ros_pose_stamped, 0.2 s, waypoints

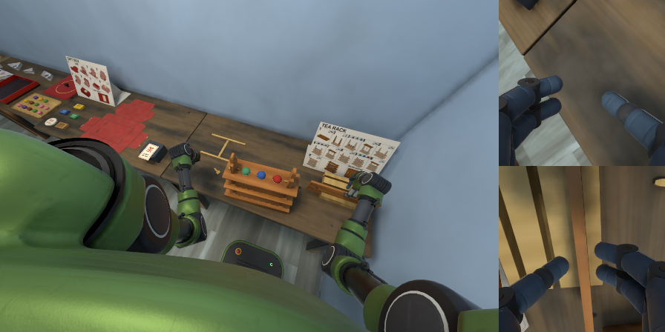R 589 -358 896, -1 0 -100, -100 4 1, 24, tips 0 -21 146, 12 20 147, -12 20 147. L 463 536 893, 6 54 -84, 66 -65 -38, 36, tips 0 27 145, 12 -26 146, -12 -26 146. Base. Camera 97 23 1720, 48 17 -86, 33 -94 0
right_pose: {position: {x: 0.5890, y: -0.3583, z: 0.8963}, orientation: {x: 0.693, y: -0.721, z: -0.001, w: 0.002}}
right_gripper: {position: 0.0236}
right_thumb: {thumb_x: 0.0000, thumb_y: -0.0208, thumb_z: 0.1455}
right_index: {index_x: 0.0115, index_y: 0.0199, index_z: 0.1467}
right_middle: {middle_x: -0.0115, middle_y: 0.0200, middle_z: 0.1467}
left_pose: {position: {x: 0.4632, y: 0.5361, z: 0.8928}, orientation: {x: -0.900, y: -0.329, z: -0.126, w: 0.257}}
left_gripper: {position: 0.0360}
left_thumb: {thumb_x: 0.0000, thumb_y: 0.0272, thumb_z: 0.1452}
left_index: {index_x: 0.0115, index_y: -0.0257, index_z: 0.1464}
left_middle: {middle_x: -0.0115, middle_y: -0.0261, middle_z: 0.1464}
base: {forward: 0.0000, left: 0.0000, turn_left: 0.000}

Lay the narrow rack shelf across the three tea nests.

right_pose: {position: {x: 0.5888, y: -0.3580, z: 0.8307}, orientation: {x: 0.691, y: -0.723, z: 0.002, w: 0.000}}
right_gripper: {position: 0.0241}
right_thumb: {thumb_x: 0.0000, thumb_y: -0.0209, thumb_z: 0.1454}
right_index: {index_x: 0.0115, index_y: 0.0203, index_z: 0.1465}
right_middle: {middle_x: -0.0115, middle_y: 0.0204, middle_z: 0.1465}
left_pose: {position: {x: 0.4633, y: 0.5361, z: 0.8925}, orientation: {x: -0.901, y: -0.323, z: -0.128, w: 0.259}}
left_gripper: {position: 0.0355}
left_thumb: {thumb_x: 0.0000, thumb_y: 0.0270, thumb_z: 0.1452}
left_index: {index_x: 0.0115, index_y: -0.0261, index_z: 0.1457}
left_middle: {middle_x: -0.0115, middle_y: -0.0260, middle_z: 0.1465}
base: {forward: 0.0001, left: 0.0002, turn_left: 0.000}
